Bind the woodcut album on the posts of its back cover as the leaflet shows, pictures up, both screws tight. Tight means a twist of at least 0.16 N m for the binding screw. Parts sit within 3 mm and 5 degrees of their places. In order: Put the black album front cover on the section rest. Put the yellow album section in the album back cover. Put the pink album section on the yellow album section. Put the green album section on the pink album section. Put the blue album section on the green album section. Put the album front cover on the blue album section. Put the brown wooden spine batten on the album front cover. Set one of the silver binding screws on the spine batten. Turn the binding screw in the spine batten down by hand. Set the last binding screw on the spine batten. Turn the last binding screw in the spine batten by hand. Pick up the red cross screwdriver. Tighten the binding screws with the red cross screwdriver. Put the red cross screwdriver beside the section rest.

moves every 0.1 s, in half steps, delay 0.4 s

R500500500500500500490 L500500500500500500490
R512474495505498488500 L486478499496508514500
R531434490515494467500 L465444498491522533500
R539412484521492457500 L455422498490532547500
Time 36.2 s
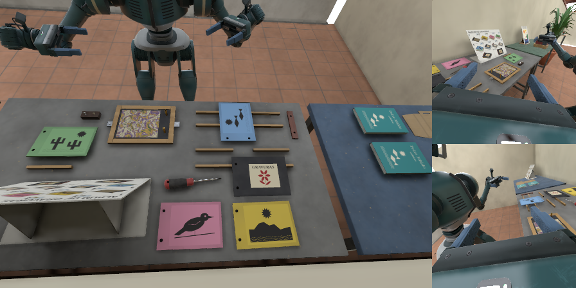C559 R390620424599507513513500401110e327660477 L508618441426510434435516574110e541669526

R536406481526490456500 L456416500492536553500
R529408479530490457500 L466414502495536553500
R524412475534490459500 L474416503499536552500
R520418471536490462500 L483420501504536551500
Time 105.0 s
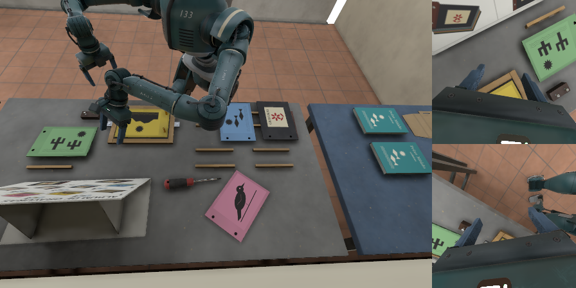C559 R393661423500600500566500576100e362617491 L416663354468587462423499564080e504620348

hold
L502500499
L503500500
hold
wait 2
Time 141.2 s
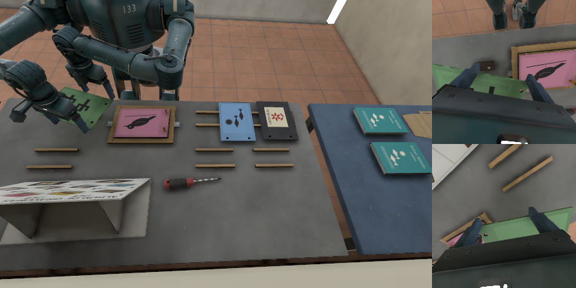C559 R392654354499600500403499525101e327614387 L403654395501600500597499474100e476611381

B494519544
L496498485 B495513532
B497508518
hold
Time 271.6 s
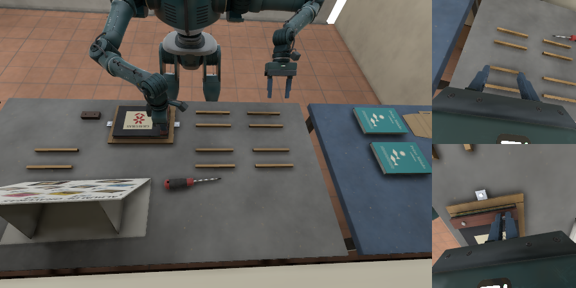C559 R460670369499600500498500400008e407629419 L571649395503571429400500497060e612608496

hold
R503502500500454500510
R503502500500406500508
R500502500503388500500e492482496
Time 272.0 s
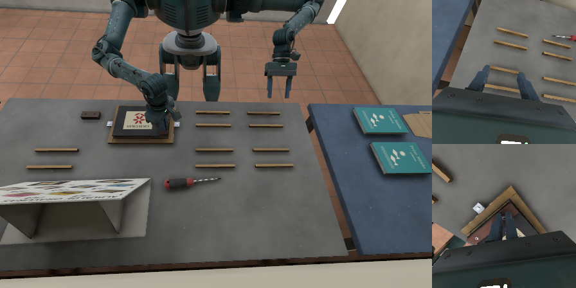C559 R460671369500600500456500410008e408631419 L571649395503571429400501497060e612608496

R497502500503386500500
R497500500502388499500
R500500500502388499500
R500500500500388500500
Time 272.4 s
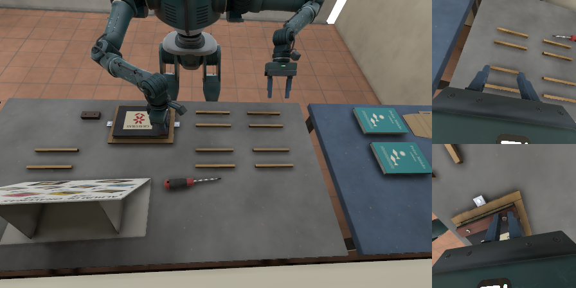C559 R461671369500600500498500400016e408630419 L571649395503571429400500497060e612608496

R500500500501388502500e497484497
R500500500501388502500
R500500500502388499500
R500500500502388499500
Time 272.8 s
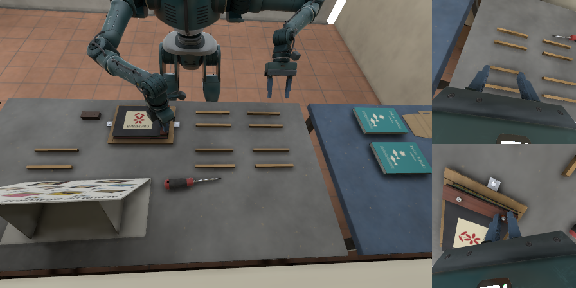C559 R461671369500600500573500432016e406627419 L571649395503571429400500497060e612608496

R500500500501388502500e496484498
R500500500501388502500
R500500500503388500500
R500500500502388499500
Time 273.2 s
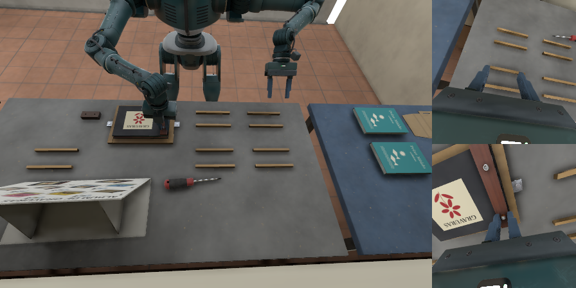C559 R461671369500600500600500508016e405625418 L571649395503571429400500497060e612608496

R500500500500388500500
R498498501500388500500
R500498500502390499500e497484497
R499500498503388500500
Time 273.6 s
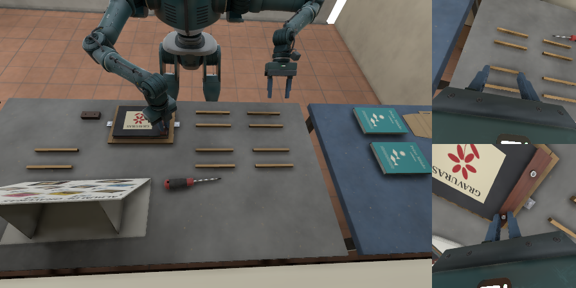C559 R461671369500600500561500579016e405622418 L571649395503571429400500497060e612608496

R499500498501388502500
R501500502500388500500
R501500502502388499500
R500500500502388499500
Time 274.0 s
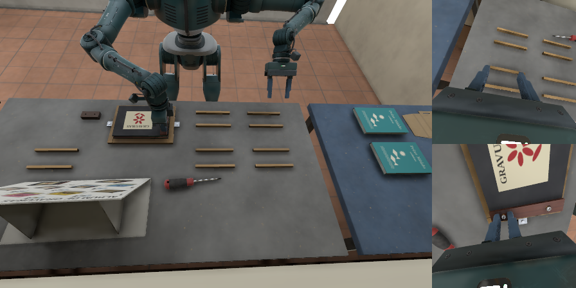C559 R461670369500600500482500598016e404620418 L571649395503571429400500497060e612608496

R500500500500388500500e499490498
R499498498500388500500
R499498498500388500500
R500500500503388500500
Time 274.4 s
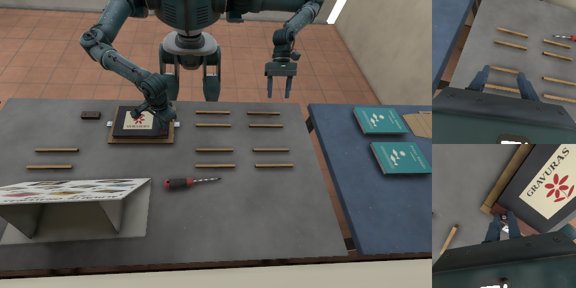C559 R461670369500600501415500553016e404619417 L571649395503571429400501497060e612608496

R500500500503396500500
R500500500500434500500
R500500500
hold
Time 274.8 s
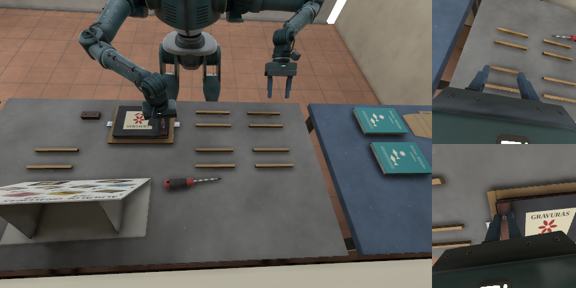C559 R461670369500600500401500483016e404618417 L571649395503571429400500497060e612608496

hold
R500502500500500500484
R500502500500508500500e502496499
R500502500500550500500e500496500
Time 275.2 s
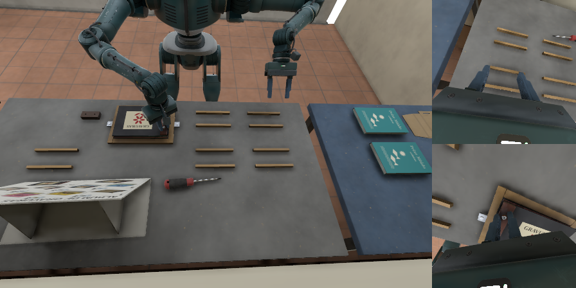C559 R460670369500600500422500438016e404617417 L571649395503571429400500497060e612608496

R500502500500594500500
R501502502499616498500
R501502502497620500500
R501502502500620500500e498502501
R501502502500620500500
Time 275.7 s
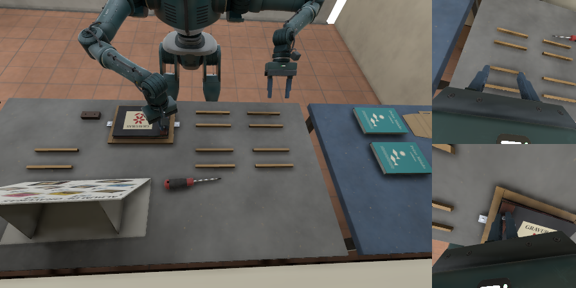C559 R460670369499600500413500450008e404617417 L571649395503571429400500497060e612608496

R503502500500620500500
R503502500500620500500
R503502500497620500500
R503502500497622500500e498504501
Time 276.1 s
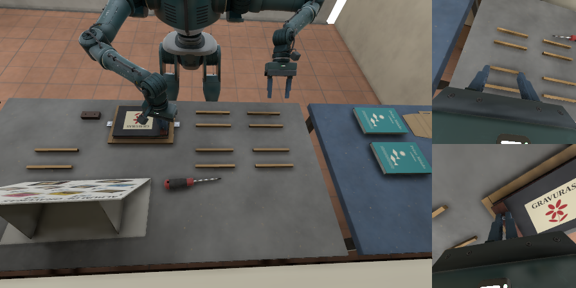C559 R460670369500600500406500535008e404618417 L571649395503571429400500497060e612608496

R503502500499622498500
R504502499499620498500
R504502499499620498500
R504502499497620500500
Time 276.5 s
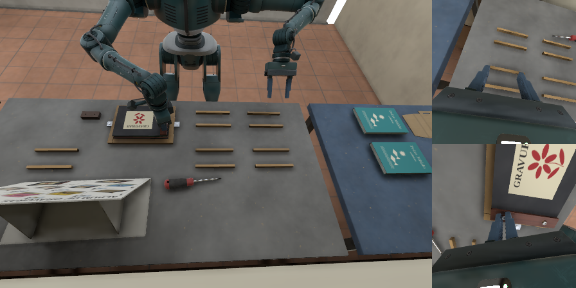C559 R460670369499600500469500595008e404620418 L571649395503571429400501497060e612608496

R504502499497620500500e501508502
R503502497497620500500
R503502497499620498500
R503502497496620498500
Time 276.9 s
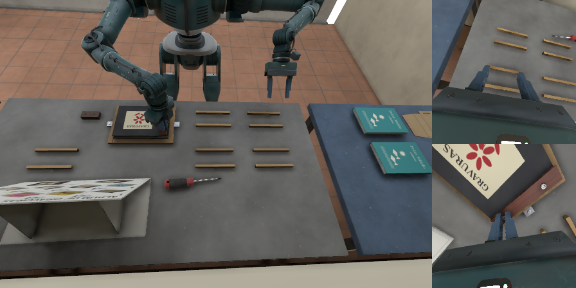C559 R460670369500600501555500584008e405622418 L571649395503571429400501497060e612608496

R503502497497620500500e500506503
R503502497497620500500
R502502499497620500500
R502502499497620500500
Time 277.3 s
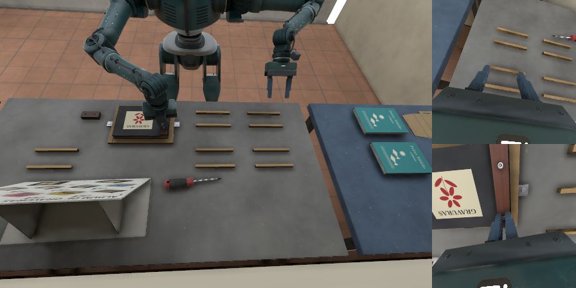C559 R460671369499600501600501509008e405624418 L571649395503571429400501497060e612608496

R502502499499622498500
R502502499499622498500
R502502499497620500500e503510503
R502502499498612501500
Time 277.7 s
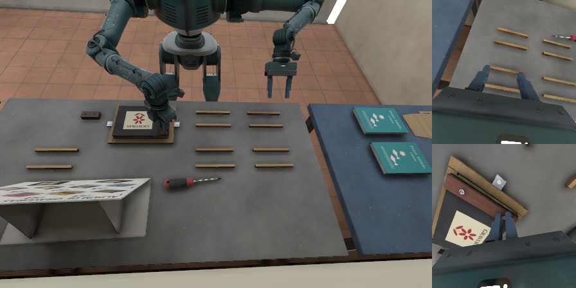C559 R460671369499600500570501428008e406626418 L571649395503571429400500497060e612608496

R502502499500572500500
hold
hold
hold
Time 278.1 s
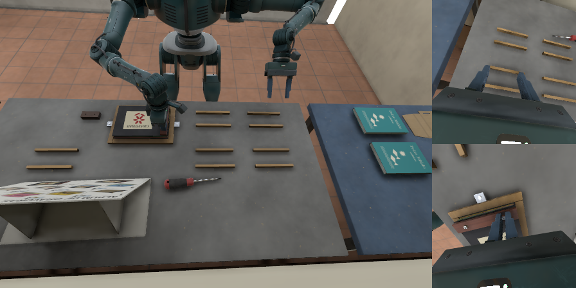C559 R460671369500600500488500401008e407629419 L571649395503571429400501497060e612608496

R501500502500450500510
R501500502500402500508
R500502500500382500500
R499500498501382502500e490480498
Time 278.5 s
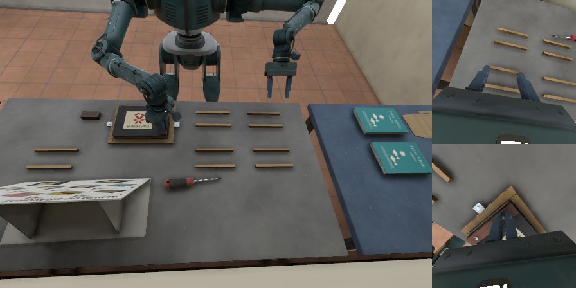C559 R460671369500600501457500410008e408630419 L571649395503571429400500497060e612608496

R497500500501380502500
R499500498503380500500
R500500500503382500500
R500500500502382499500
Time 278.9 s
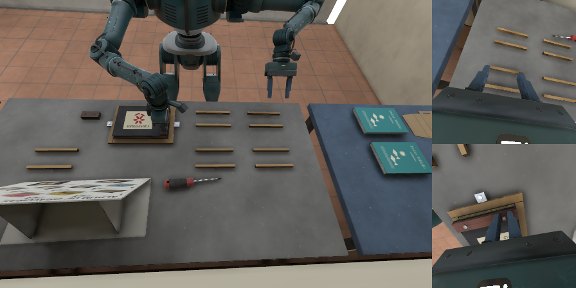C559 R461671369500600500513500401016e407629419 L571649395503571429400500497060e612608496

R500500500502380499500
R500500500500380500500e493484498
R500500500501382502500
R500500500501382502500
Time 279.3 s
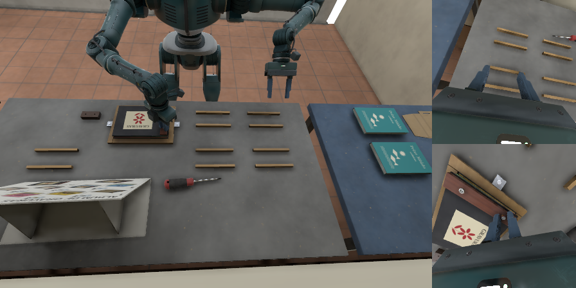C559 R461671369499600500585501447016e406626418 L571649395503571429400500497060e612608496

R500500500503382500500
R500500500503382500500
R499500498502380499500e496486498
R500498500502380499500
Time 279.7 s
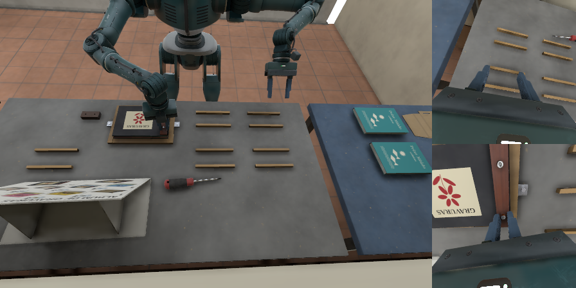C559 R461670369500600500595500532016e405623418 L571649395503571429400500497060e612608496

R498498501500382500500
R500500500500382500500
R499500498500380500500
R500500500501380502500
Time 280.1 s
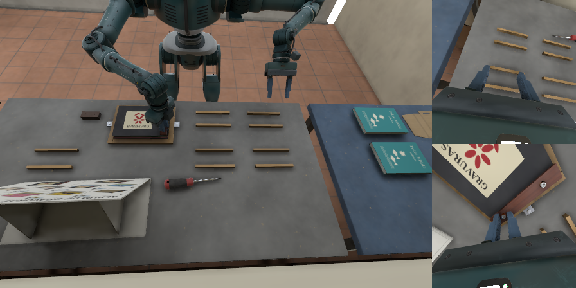C559 R461671369500600500535500594016e405621418 L571649395503571429400500497060e612608496

R500500500501382502500e499484498
R500500500502390499500
R500498500502430499500
R500500500500474500500
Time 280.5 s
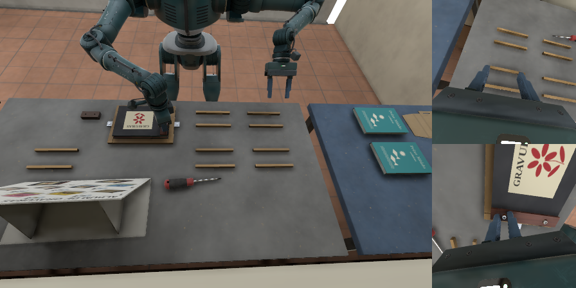C559 R461670369500600500450500586016e404620418 L571649395503571429400500497060e612608496

hold
R500500500
R500500500500500500484
hold
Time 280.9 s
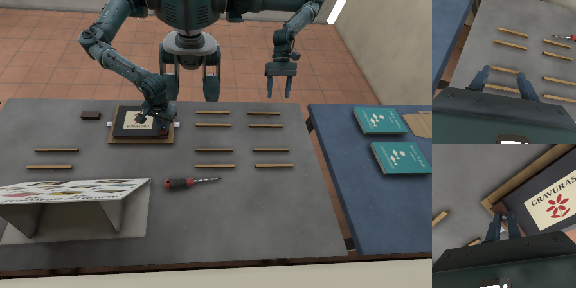C559 R460670369500600500405500530016e404618417 L571649395503571429400500497060e612608496

hold
hold
R503500500500508500500
R503500500500550500500
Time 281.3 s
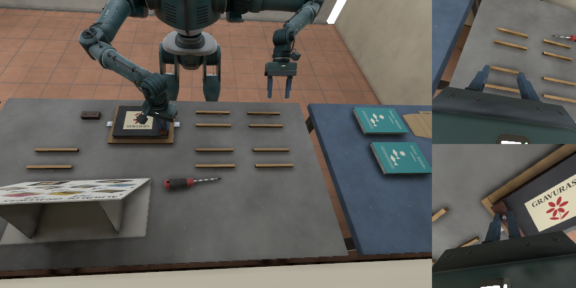C559 R461670369500600500404500528011e404618417 L571649395503571429400500497060e612608496

R503500500499594498500
R503500500499614498500
R503500500499620498500
R503500500497620500500e498502501
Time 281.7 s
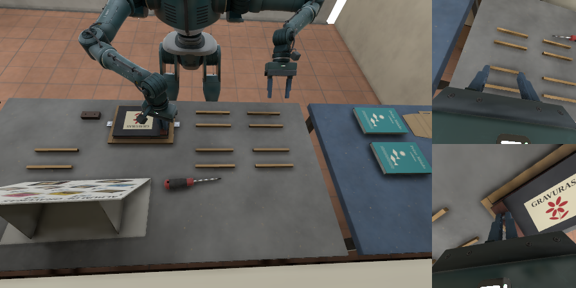C559 R460670369499600500405499530008e404618417 L571649395503571429400501497060e612608496

R503500500497620500500
R503502500499620498500
R503502500499620498500
R503502500499620498500
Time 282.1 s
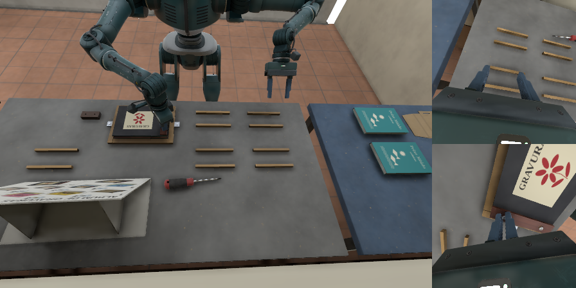C559 R460670369500600500453500588008e404620418 L571649395503571429400501497060e612608496

R503502500499620498500e503508500
R503502500499620498500
R503502500500620500500
R502502499498620501500e504508502
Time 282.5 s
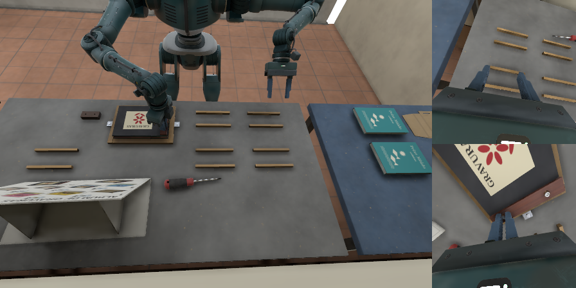C559 R460670369500600500538500592008e404621418 L571649395503571429400501497060e612608496

R502502499497620500500
R502502499497620500500
R503502500499618498500
R503502500499618498500e503508500
